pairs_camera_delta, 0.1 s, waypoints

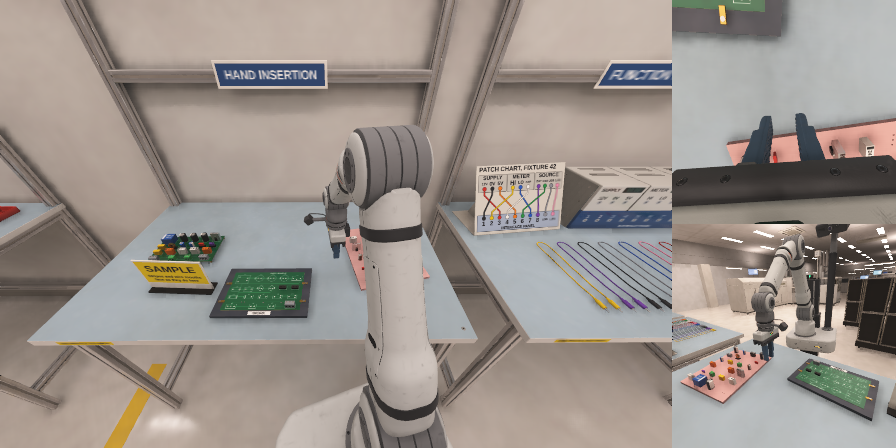R -1 98 795, -1 79 62, -14 -61 78, 25. Base. Head -17 38. Camera 658, 0 -79 -61

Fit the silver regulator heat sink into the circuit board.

position x=+36 y=-29 z=+37 rotation rx=+0.0 ry=-1.7 rz=-1.9 | base forward=+1 left=+0 turn_left=+0.0 | head pan=+0.3 tilt=+0.0
